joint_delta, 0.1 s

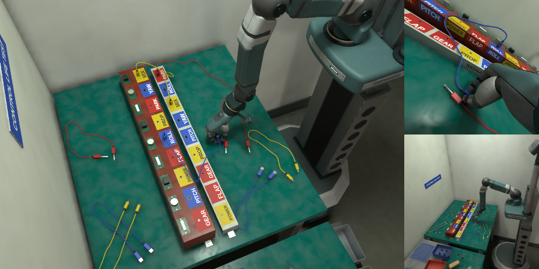R joints -1 63 116 -32 15, 521 34 17, -7 15 -99, 98 -19 -9, 4, tips 15 33 125, 15 60 126, 6 44 75. Torso joints 783. Base. Camera 879 729 1226, -21 -51 -83, -92 38 0

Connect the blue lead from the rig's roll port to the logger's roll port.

R498509511456492499t499501500i500500500m500500500 B500500500
